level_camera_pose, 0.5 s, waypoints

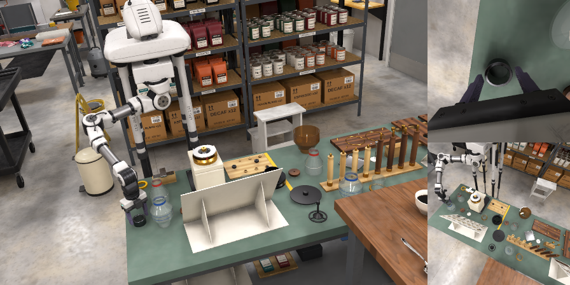R -473 1082 1346, 0 100 2, 73 -1 68, 69. Base. Camera 1117, -6 48 88, 99 12 0
R382770586500600502573499568069 B500500500

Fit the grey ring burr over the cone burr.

R382771586500600501573499568029
